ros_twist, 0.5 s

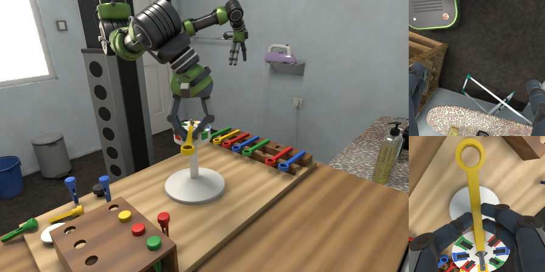R 422 -445 215, -6 -5 -100, -94 -34 7, 6, tips 0 -11 145, 12 12 146, -12 12 146. L 330 382 260, 0 0 -100, 17 99 0, 126, tips 0 75 145, 12 -74 147, -12 -74 147. Base. Camera 655 -944 449, -34 85 -41, 93 36 -3

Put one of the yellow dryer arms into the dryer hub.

right_twist: {linear: {x: 0.000, y: 0.000, z: 0.000}, angular: {x: -0.01, y: 0.00, z: 0.00}}
right_gripper: {position: 0.000}
right_thumb: {thumb_x: 0.000, thumb_y: -0.006, thumb_z: 0.003}
right_index: {index_x: 0.000, index_y: 0.004, index_z: 0.001}
right_middle: {middle_x: 0.000, middle_y: 0.006, middle_z: 0.003}
left_twist: {linear: {x: 0.000, y: 0.000, z: 0.000}, angular: {x: 0.00, y: 0.00, z: 0.00}}
left_gripper: {position: 0.126}
left_thumb: {thumb_x: 0.000, thumb_y: 0.000, thumb_z: 0.000}
left_index: {index_x: 0.000, index_y: 0.000, index_z: 0.000}
left_middle: {middle_x: 0.000, middle_y: 0.000, middle_z: 0.000}
cmd_vel: {linear: {x: 0.000, y: 0.000}, angular: {z: 0.000}}
